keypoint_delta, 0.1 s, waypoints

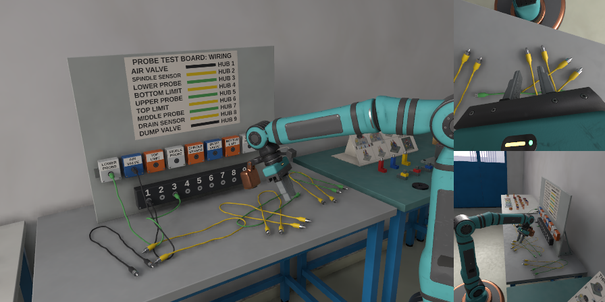R 187 492 1037, 39 89 -24, -53 0 -85, 33. Base. Camera 582, -2 30 95, 100 5 0

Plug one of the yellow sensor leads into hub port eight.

R524537484496501500502501506 B500499500
